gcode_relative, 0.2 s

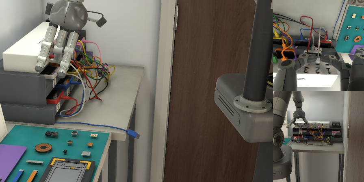R 238 613 1008, 2 21 -98, -97 22 3, 8, tips 0 -17 159, 30 121 161, 0 14 161, -30 121 161. Base. Camera -944 607 1415, 90 -17 -39, -17 -99 4

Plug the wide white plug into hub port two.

G91 G1 X1.0 Y3.6 Z-1.5 A0.0 B0.0 C0.0 S0.0
